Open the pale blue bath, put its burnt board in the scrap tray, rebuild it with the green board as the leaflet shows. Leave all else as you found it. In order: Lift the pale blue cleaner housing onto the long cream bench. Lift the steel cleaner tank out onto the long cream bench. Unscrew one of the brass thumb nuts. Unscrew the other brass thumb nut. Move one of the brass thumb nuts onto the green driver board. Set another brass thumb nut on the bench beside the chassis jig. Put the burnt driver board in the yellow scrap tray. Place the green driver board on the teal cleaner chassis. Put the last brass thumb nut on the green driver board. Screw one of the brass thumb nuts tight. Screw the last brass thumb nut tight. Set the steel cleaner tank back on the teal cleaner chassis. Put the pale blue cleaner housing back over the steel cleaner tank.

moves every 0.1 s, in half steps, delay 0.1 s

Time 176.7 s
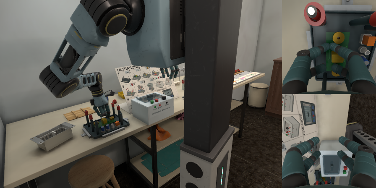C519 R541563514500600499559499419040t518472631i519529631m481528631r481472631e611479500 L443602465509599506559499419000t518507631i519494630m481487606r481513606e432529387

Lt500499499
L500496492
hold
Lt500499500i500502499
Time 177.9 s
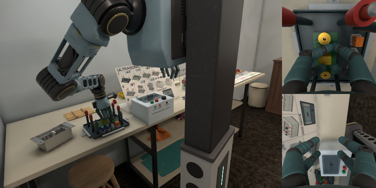C519 R541562513500600500559500419040t518472631i519529631m481528631r481472631e611479500 L446605461510599505558498418000t518514633i519506624m481487606r481513606e432530385

L489448485t500481493i500478510
L504466466t500490496i500489504
Lt500498499i500501499
L505490483t500503501i500506497
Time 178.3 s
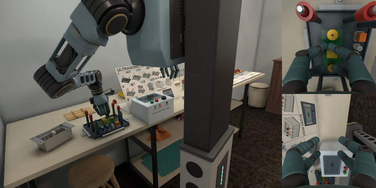C519 R541563515500600499559499419040t518472631i519529631m481528631r481472631e611479500 L444599462509599506558500418000t518502628i519488632m481487606r481513606e430529383

Li500507497
hold
hold
hold
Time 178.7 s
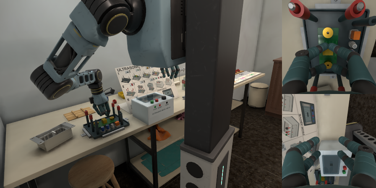C519 R541562513500600500559500419040t518472631i519529631m481528631r481472631e611479500 L444598460509599506558500419000t518505629i519491631m481487606r481513606e429529382

hold
L500500497
hold
hold
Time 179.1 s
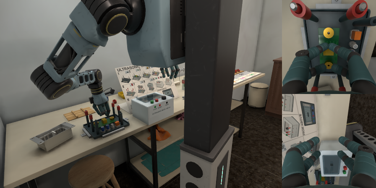C519 R541562513500600500559500419040t518472631i519529631m481528631r481472631e611479500 L444598460509599506558500419000t518505630i519492631m481487606r481513606e429529382

hold
L529524480
L550544467
L532542489
